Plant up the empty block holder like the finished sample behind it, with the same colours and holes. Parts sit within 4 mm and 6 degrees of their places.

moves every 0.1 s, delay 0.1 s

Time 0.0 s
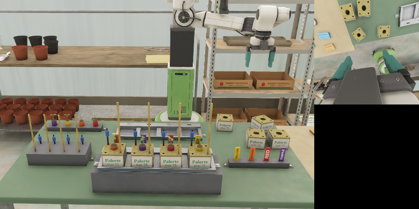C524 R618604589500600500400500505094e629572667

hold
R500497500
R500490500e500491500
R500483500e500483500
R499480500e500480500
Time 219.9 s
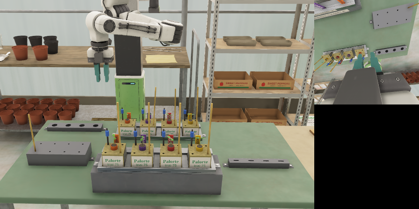C524 R442605541500600500400500503024e515563581

R450501479e459491467
R450502479e457497470
R450504479e455500473
R450505479e454501476
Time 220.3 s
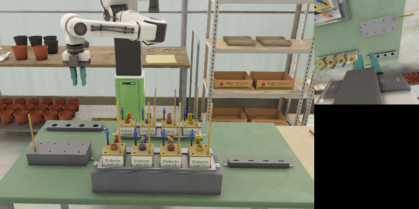C524 R420606532500600500400500503024e497558567

R451506479e453501479
R451507479e452501482
R451508479e451500485
R451511479e450500488
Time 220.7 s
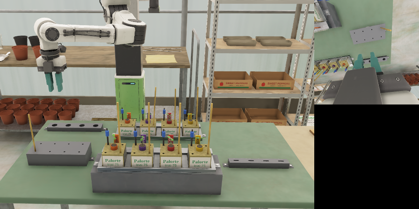C524 R399609523500600501400500503024e476559557

R452513479
R457519481
R463526484
R477535489
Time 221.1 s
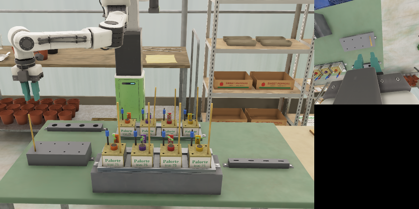C524 R380616515500600501400500503024e454560553

R491541495
R500542499
R501537500
R500528500
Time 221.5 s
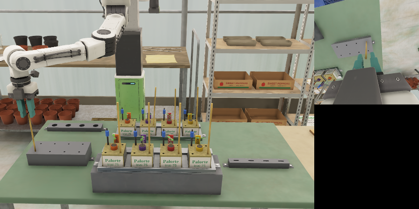C524 R375632513500600500400500503024e446569554

R500519500
R500510501
hold
hold
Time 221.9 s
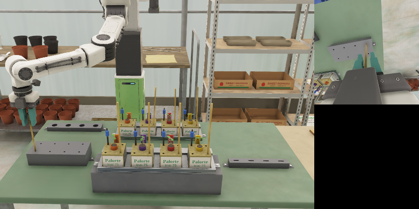C524 R375640513500600500400500503024e446574555

hold
R500500500500500500476
hold
hold
R500499500
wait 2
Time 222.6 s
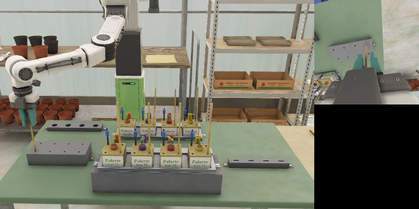C524 R375640513500600500400500503019e446574555

hold
hold
R500495500
R500484500
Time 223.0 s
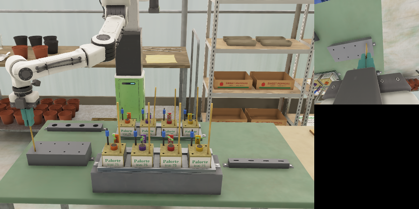C524 R375640513500600500400500503005e446574555

R501470501
R501457501e504477496
R504453502e507474496
R513458507e519478498
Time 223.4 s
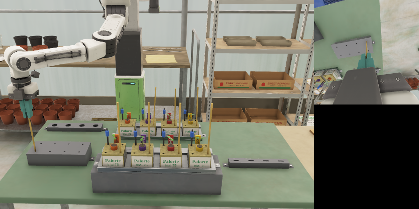C524 R375628513500600500400500503005e447568554

R525467513
R536475519
R543482523
R547488525
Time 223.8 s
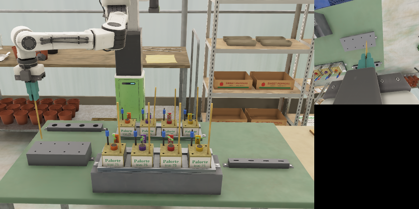C524 R385613518500600499400500503005e459561554

R548492526e552498513
R548494526
R548495526
R548497525
